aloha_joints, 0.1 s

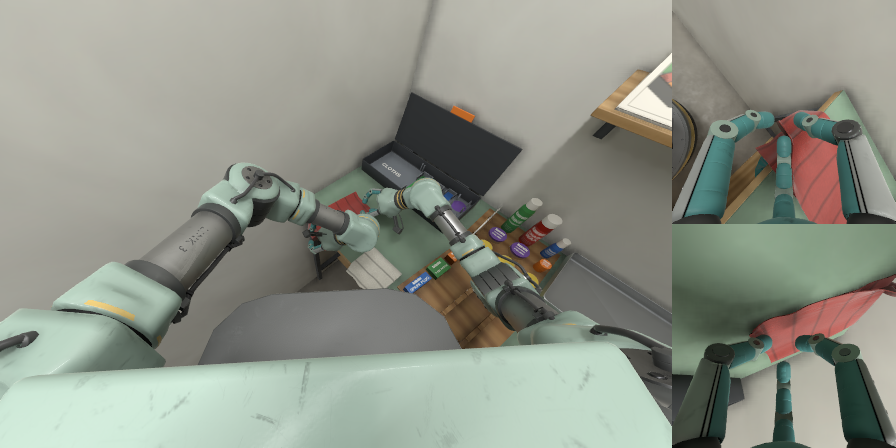R joints 30 25 -30 80 77 -71 -43, 594 -142 839, 40 53 -74, 4 80 59, 32, tips 0 -24 147, 20 12 146, -21 12 147. L joints 73 -8 -126 77 94 -113 -7, 490 42 832, 41 54 -73, 67 37 65, 27, tips 0 21 146, 19 -11 146, -19 -11 147. Torso joints 470. Base. Head -3 56. Camera 98 -6 1493, 55 -3 -83, -5 -100 0
[1.273, -0.144, -2.200, 1.346, 1.634, -1.972, -0.119, 0.19, 0.000, 0.021, 0.146, 0.019, -0.011, 0.146, -0.019, -0.011, 0.147, 0.517, 0.434, -0.528, 1.395, 1.345, -1.233, -0.755, 0.22, 0.000, -0.024, 0.147, 0.020, 0.012, 0.146, -0.021, 0.012, 0.147, 0.470, 0.000, 0.000, 0.000, -0.053, 0.979]

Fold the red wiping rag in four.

[1.272, -0.150, -2.200, 1.353, 1.643, -1.982, -0.103, 0.19, 0.000, 0.022, 0.146, 0.019, -0.011, 0.146, -0.019, -0.011, 0.147, 0.511, 0.443, -0.526, 1.408, 1.350, -1.236, -0.753, 0.23, 0.000, -0.024, 0.147, 0.021, 0.012, 0.146, -0.021, 0.012, 0.147, 0.470, 0.000, 0.000, 0.000, -0.053, 0.979]
